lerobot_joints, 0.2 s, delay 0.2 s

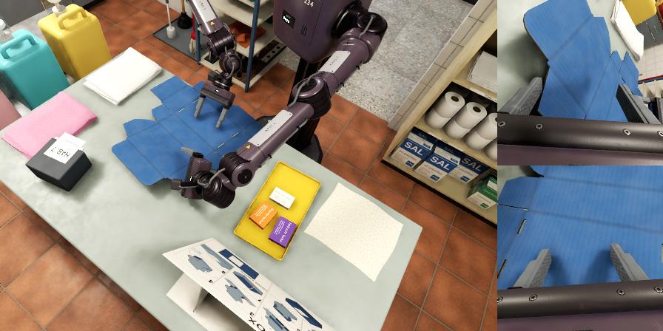R joints 81 32 -103 114 -39 -50 126, 513 14 878, 67 29 -68, 40 -92 0, 80. L joints 83 17 -119 16 -16 82 -69, 712 161 932, 4 -86 -52, -63 -43 65, 101. Torso joints 690. Base. Camera 916 622 1749, -39 -36 -85, -78 62 9
{"right_j1.pos": 81.4, "right_j2.pos": 32.4, "right_j3.pos": -102.7, "right_j4.pos": 114.2, "right_j5.pos": -39.3, "right_j6.pos": -49.6, "right_j7.pos": 126.2, "right_grip.pos": 73, "left_j1.pos": 82.6, "left_j2.pos": 16.7, "left_j3.pos": -118.5, "left_j4.pos": 16.1, "left_j5.pos": -15.5, "left_j6.pos": 81.6, "left_j7.pos": -69.1, "left_grip.pos": 92, "t1.pos": 689.6, "forward.pos": 0.0, "left.pos": 0.0, "turn_left.pos": 0.0}

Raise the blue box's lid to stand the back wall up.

{"right_j1.pos": 80.5, "right_j2.pos": 31.9, "right_j3.pos": -103.5, "right_j4.pos": 112.5, "right_j5.pos": -39.5, "right_j6.pos": -48.0, "right_j7.pos": 125.8, "right_grip.pos": 73, "left_j1.pos": 85.2, "left_j2.pos": 18.4, "left_j3.pos": -117.4, "left_j4.pos": 20.8, "left_j5.pos": -16.8, "left_j6.pos": 82.4, "left_j7.pos": -65.6, "left_grip.pos": 91, "t1.pos": 689.4, "forward.pos": 0.0, "left.pos": 0.0, "turn_left.pos": 0.0}
